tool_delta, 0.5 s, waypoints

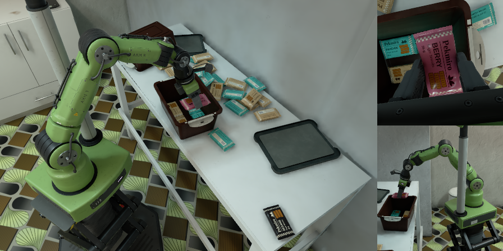R 19 737 801, 26 96 12, 41 0 -91, 53. Camera 1719, 0 74 67, 100 1 0

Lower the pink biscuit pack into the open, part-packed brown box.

R493480529500500500499
